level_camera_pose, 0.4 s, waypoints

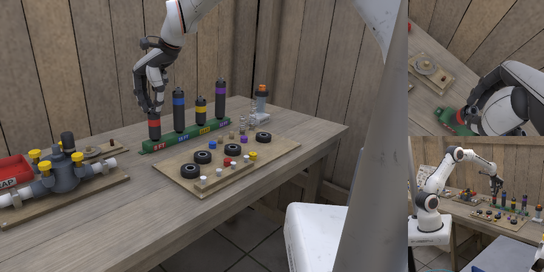R -160 290 868, 4 100 -1, -73 3 68, 20, tips 21 44 177, 34 84 178, 9 87 178, -14 61 79, -31 59 72. Base. Camera 1218, 0 41 91, 100 -1 0
R460573467504600499427503568020t500500500i500500500m500500500r500500500l500500500 B500500500

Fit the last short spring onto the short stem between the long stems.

R462566467504600499427503568036t500494500i500511500m500507500r500499505l500498505
